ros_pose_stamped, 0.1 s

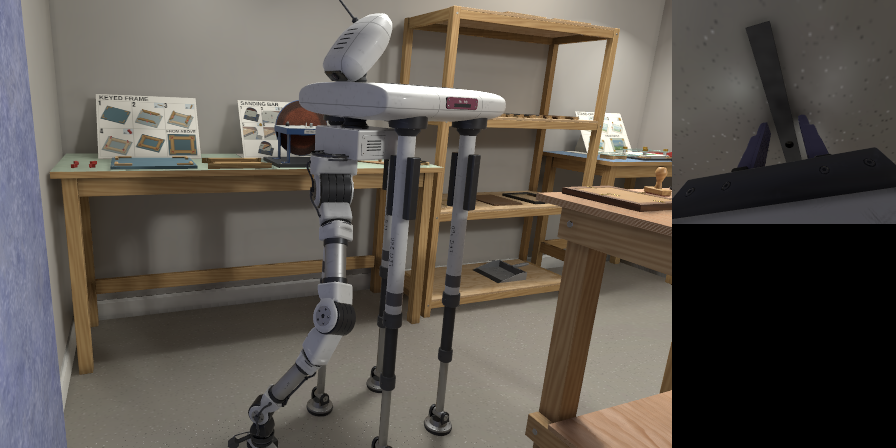R 476 26 24, 0 0 -100, -3 -100 0, 40. Base. Camera 1082 1100 1111, -60 -76 -25, -79 61 5
pose: {position: {x: 0.4758, y: 0.0260, z: 0.0245}, orientation: {x: 1.000, y: -0.016, z: -0.001, w: 0.001}}
gripper: {position: 0.0400}
base: {forward: 0.0000, left: 0.0000, turn_left: 0.000}

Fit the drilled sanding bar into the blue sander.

pose: {position: {x: 0.4759, y: 0.0253, z: 0.0152}, orientation: {x: 1.000, y: -0.016, z: 0.001, w: 0.001}}
base: {forward: -0.0002, left: -0.0002, turn_left: 0.000}
